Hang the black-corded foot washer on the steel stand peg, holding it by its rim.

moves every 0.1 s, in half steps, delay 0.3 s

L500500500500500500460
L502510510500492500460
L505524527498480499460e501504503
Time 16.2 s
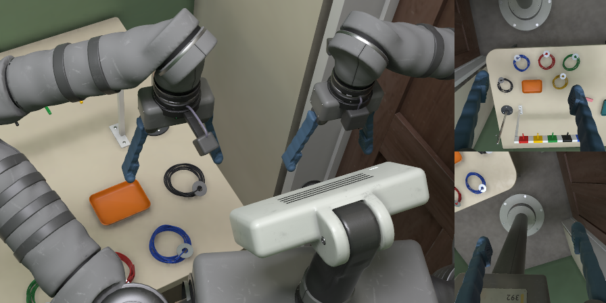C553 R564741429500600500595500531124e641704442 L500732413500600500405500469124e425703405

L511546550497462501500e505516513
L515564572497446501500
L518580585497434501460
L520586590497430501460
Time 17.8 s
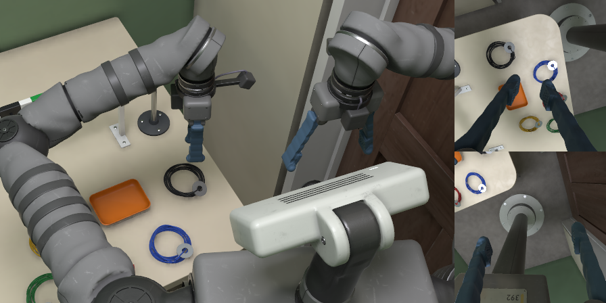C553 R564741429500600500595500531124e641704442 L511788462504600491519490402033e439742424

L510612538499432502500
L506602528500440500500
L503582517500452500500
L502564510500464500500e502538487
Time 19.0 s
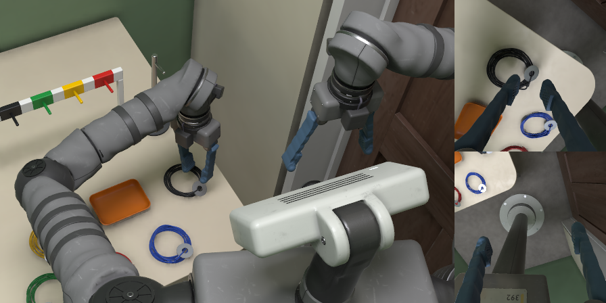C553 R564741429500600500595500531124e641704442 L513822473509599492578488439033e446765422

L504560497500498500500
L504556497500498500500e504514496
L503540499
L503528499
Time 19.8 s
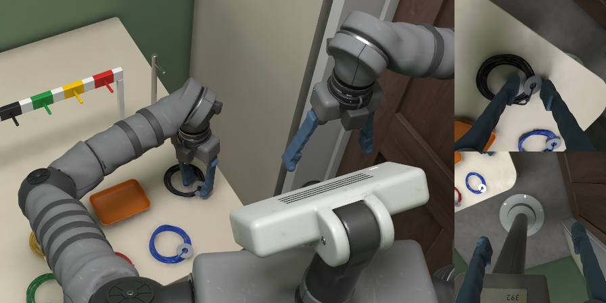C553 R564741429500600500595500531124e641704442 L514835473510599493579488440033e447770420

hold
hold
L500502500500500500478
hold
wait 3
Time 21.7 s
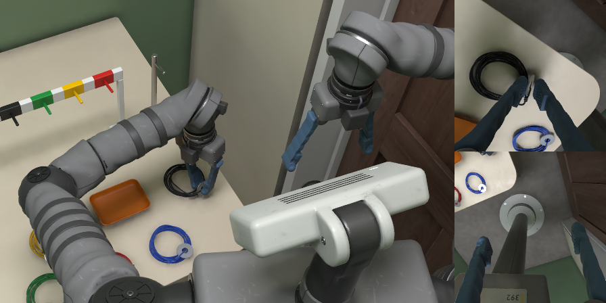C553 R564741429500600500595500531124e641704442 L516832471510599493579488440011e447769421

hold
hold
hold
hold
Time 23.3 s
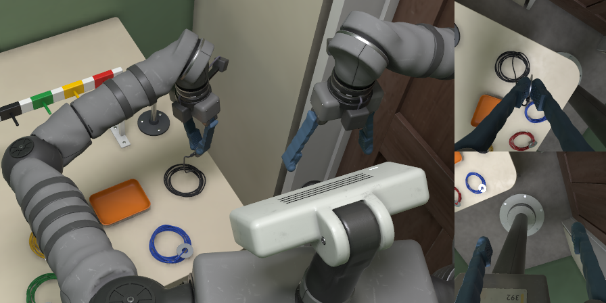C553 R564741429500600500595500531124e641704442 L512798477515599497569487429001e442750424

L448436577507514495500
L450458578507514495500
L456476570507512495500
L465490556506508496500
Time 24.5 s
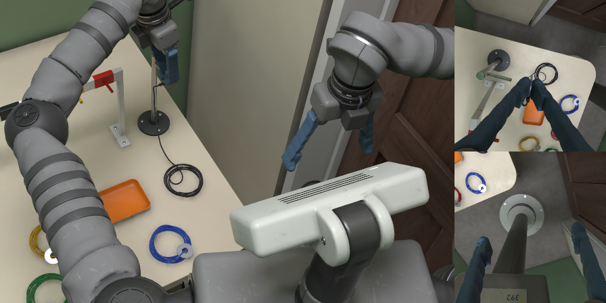C553 R564741429500600500595500531124e641704442 L496779501522598501556488418001e446733428

hold
hold
hold
hold
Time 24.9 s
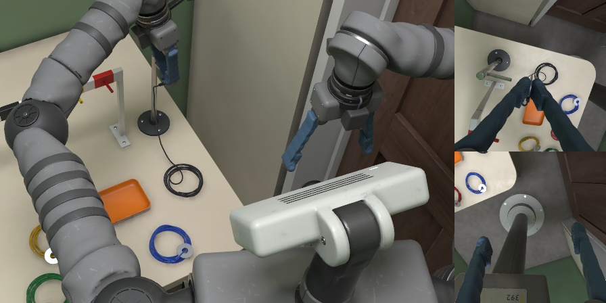C553 R564741429500600500595500531124e641704442 L496780501522598501556488418001e446734428

hold
hold
hold
L495504511
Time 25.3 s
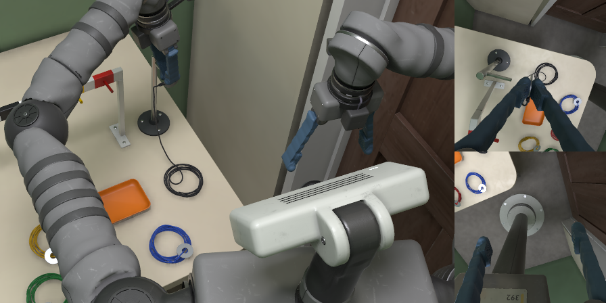C553 R564741429500600500595500531124e641704442 L496780501522598501556488418001e446734428

L488506519
L482508527
L482506527
L487506522
L489504517
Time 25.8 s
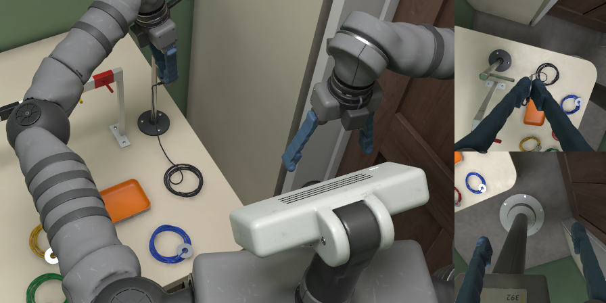C553 R564741429500600500595500531124e641704442 L495780503522598500556488418001e447733429

L493502514
L493502514
L494502513
L492502512
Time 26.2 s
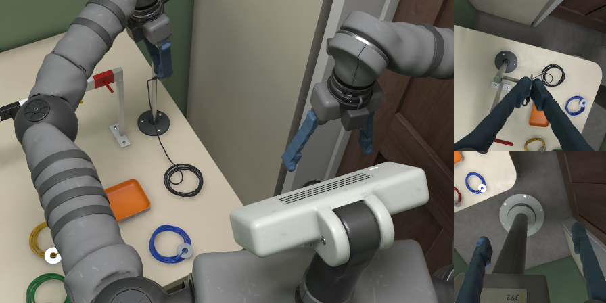C553 R564741429500600500595500531124e641704442 L492781507522598500556488418001e450732430

L495502511
L495502511
L497504510
hold
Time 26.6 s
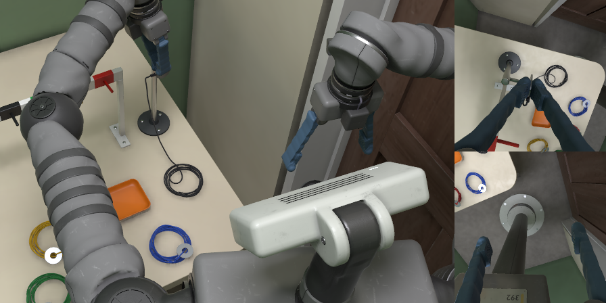C553 R564741429500600500595500531124e641704442 L491782509522598500556488418001e451732431

hold
L499502502
hold
hold
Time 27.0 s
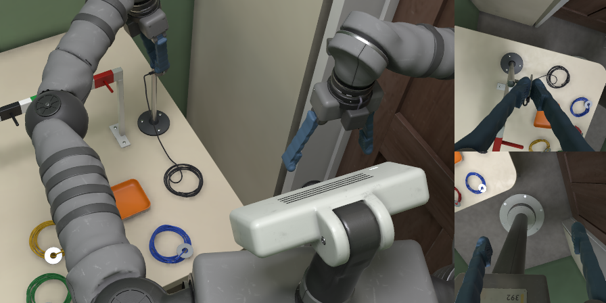C553 R564741429500600500595500531124e641704442 L491782511522598501556488418001e453732432

hold
L500500500500500500510
L500500500500500500504
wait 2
L498500499
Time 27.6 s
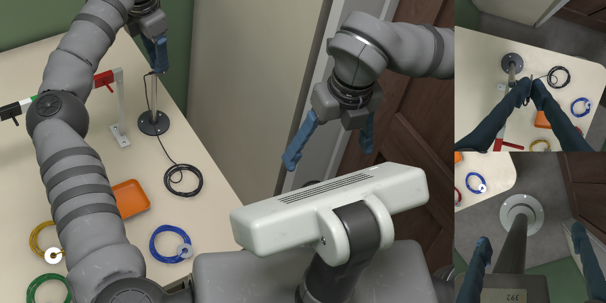C553 R564741429500600500595500531124e641704442 L491782511522598501556488418005e453732432

L496486498
L496468496
L497448487
L499434475e484472492
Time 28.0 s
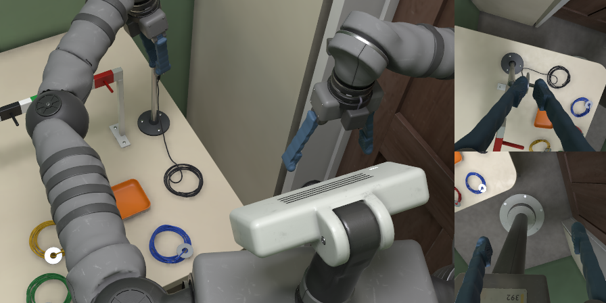C553 R564741429500600500595500531124e641704442 L490782511522598501556488418010e453731431

L508426457
L519430440
L526444435
L528462436
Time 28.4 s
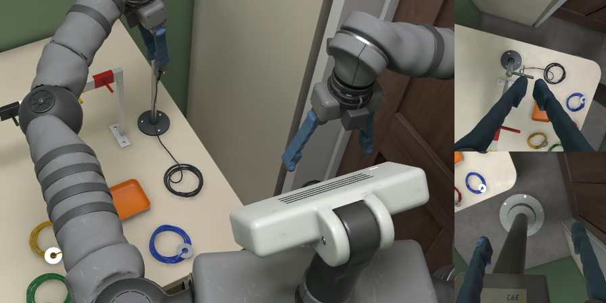C553 R564741429500600500595500531124e642704442 L491771507522598501556488418010e450727430

L526478448
L520486459
L512492477
L505498489
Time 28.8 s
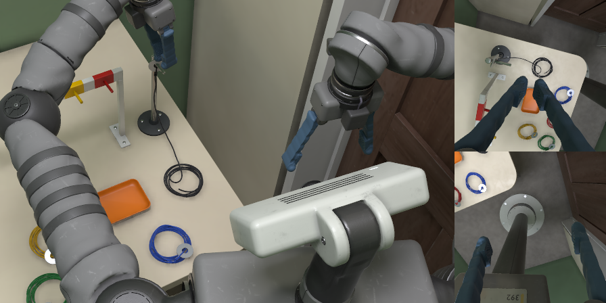C553 R564741429500600500595500531124e642704442 L495763496521598501556489418010e442725425

hold
hold
L500500500
hold
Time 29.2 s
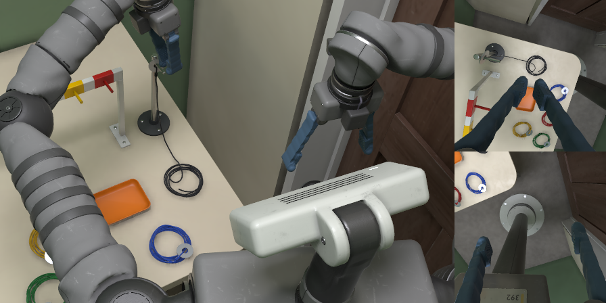C553 R564741429500600500595500531124e642704442 L497762493522598501556488418010e441725425

hold
hold
hold
hold
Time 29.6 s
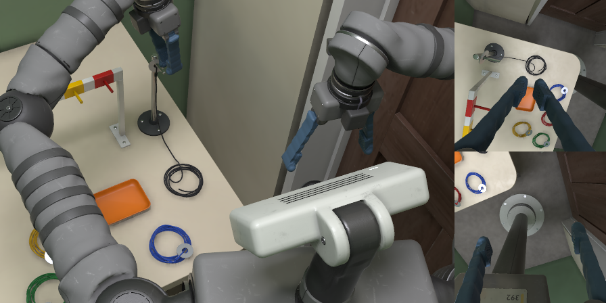C553 R564741429500600500595500531124e641704442 L497762493522598501556488418010e441725425

hold
hold
hold
hold
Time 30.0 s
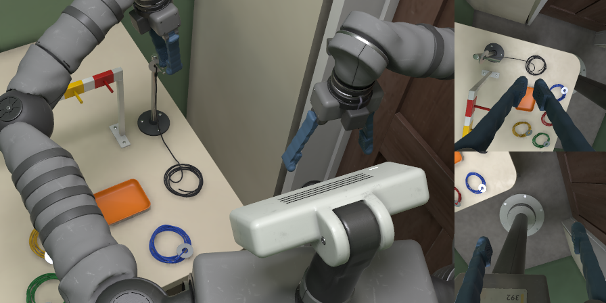C553 R564741429500600500595500531124e641704442 L497762493522598501556488418010e441725425

hold
hold
hold
hold
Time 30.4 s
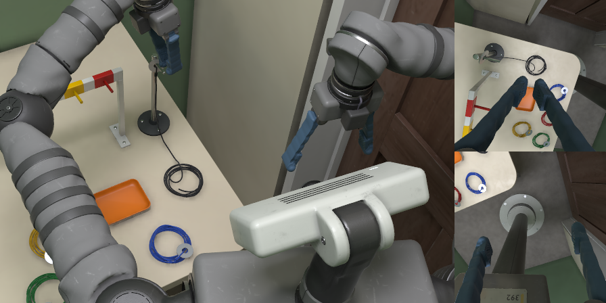C553 R564741429500600500595500531124e641704442 L497762493522598501556488418010e441725425

hold
hold
hold
hold
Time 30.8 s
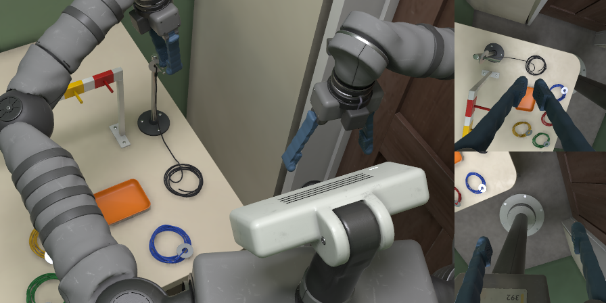C553 R564741429500600500595500531124e641704442 L497762493522598501556488418010e441725425

done
